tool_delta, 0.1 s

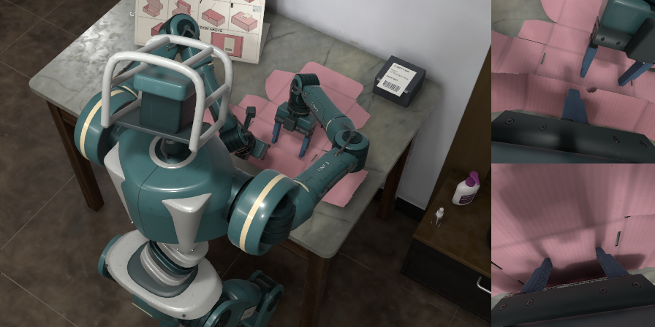R 103 1551 1161, -20 93 -30, 83 0 -56, 83. L 16 1528 1144, 32 81 50, 83 1 -55, 0. Base. Camera 1569, -1 82 58, 100 1 0

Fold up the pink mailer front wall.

R502501509498499500501 L499500516500500500500 B500500500
